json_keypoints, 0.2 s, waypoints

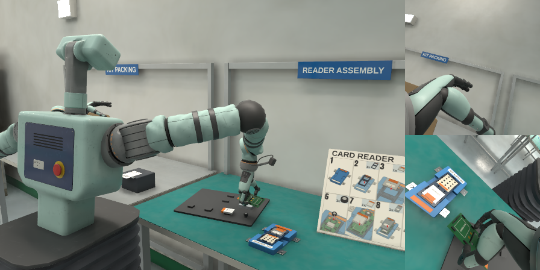R 472 -390 86, 45 -12 -88, -85 25 -47, 24, tips 14 14 90, 13 66 92, 5 36 56. L 442 310 375, 61 -76 -23, -76 -49 -44, 81, tips 13 10 103, 18 -89 104, 3 -89 105. Base. Camera -609 -870 566, 83 53 -20, 54 -84 -1
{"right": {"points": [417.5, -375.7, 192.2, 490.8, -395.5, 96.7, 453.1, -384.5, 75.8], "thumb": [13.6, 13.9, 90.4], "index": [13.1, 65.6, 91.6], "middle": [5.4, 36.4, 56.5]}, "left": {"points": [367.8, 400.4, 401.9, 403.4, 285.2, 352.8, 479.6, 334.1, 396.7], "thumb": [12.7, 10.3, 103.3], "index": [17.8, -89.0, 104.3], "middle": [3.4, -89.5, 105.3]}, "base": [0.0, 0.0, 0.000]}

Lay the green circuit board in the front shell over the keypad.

{"right": {"points": [399.4, -407.4, 191.4, 458.6, -429.1, 88.3, 437.1, -411.9, 76.6], "thumb": [14.0, 18.2, 89.6], "index": [13.6, 61.2, 90.4], "middle": [5.3, 36.4, 56.4]}, "left": {"points": [367.8, 400.4, 401.9, 403.5, 285.3, 352.8, 479.7, 334.2, 396.6]}, "base": [0.0, 0.1, 0.000]}
